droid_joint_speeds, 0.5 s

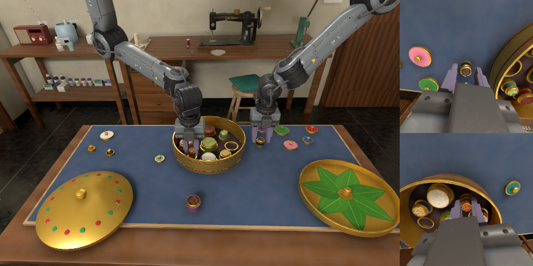R joints -13 9 -58 92 28 -76 32, 177 3 51, 0 0 -100, 0 -100 0, 24. L joints -2 58 -76 109 -17 -51 95, 98 256 45, 0 0 -100, 0 -100 0, 42. Torso joints 622. Base. Camera 793 72 596, -80 -5 -60, -4 100 -3

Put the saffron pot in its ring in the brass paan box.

[-0.02, -0.05, 0.06, -0.11, -0.05, 0.09, 0.00, 1.00, 0.00, -0.04, -0.01, -0.07, 0.04, 0.03, -0.04, 0.56, 0.002, 0.000, 0.000, 0.000]
